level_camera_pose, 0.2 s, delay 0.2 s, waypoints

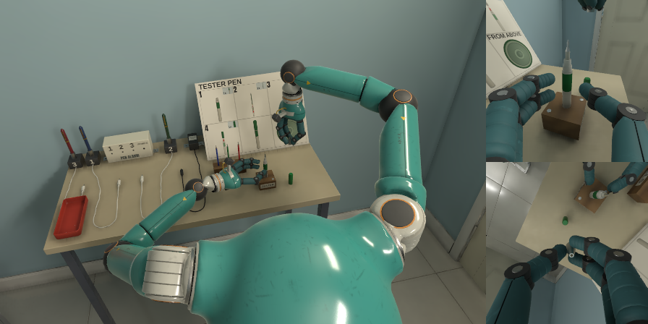R 119 673 951, 1 100 0, -72 0 69, 1, tips 0 -8 146, 12 11 148, -12 8 146. L 10 780 937, 87 9 49, 49 4 -87, 29, tips 0 24 146, 12 -23 147, -12 -23 147. Base. Camera 863, -4 62 78, 100 6 0
R530668488501600500428500569001t500500500i500500500m500500500 L502695484587509549549504413029t500500500i500500500m500500500 B500500500

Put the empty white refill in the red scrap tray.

R530668488501600500477500597000t500503499i500499499m500498499 L501689482585526545541522411032t500501500i500498500m500498500 B500501500
